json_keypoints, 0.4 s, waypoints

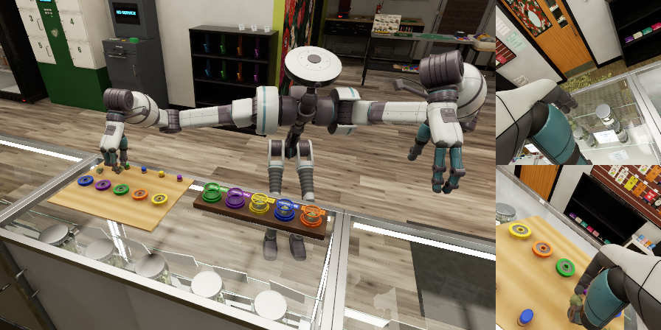R 523 -765 59, 2 -1 -100, 98 -19 2, 12, tips 22 33 153, 24 76 155, 9 56 81. L 832 172 264, 0 0 -100, -100 0 0, 119, tips 21 14 152, 30 -130 154, 6 -130 154. Base. Camera 1462 -301 678, -84 2 -54, 1 100 2
{"right": {"points": [520.5, -764.5, 179.2, 507.5, -762.3, 58.8, 539.2, -768.3, 59.6], "thumb": [21.5, 33.1, 152.9], "index": [23.7, 75.8, 154.6], "middle": [8.9, 55.7, 81.1]}, "left": {"points": [831.6, 172.0, 384.4, 762.0, 172.1, 264.4, 901.0, 172.1, 264.4], "thumb": [21.5, 13.6, 151.9], "index": [29.9, -129.6, 153.6], "middle": [5.8, -130.1, 154.5]}, "base": [0.0, 0.0, 0.000]}

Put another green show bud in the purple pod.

{"right": {"points": [582.6, -612.3, 202.3, 572.2, -610.2, 82.3, 592.0, -614.9, 82.3], "thumb": [21.9, 38.6, 152.1], "index": [24.3, 70.9, 154.1], "middle": [8.9, 55.7, 81.0]}, "left": {"points": [831.8, 172.5, 384.4, 762.2, 172.5, 264.5, 901.2, 172.5, 264.4]}}
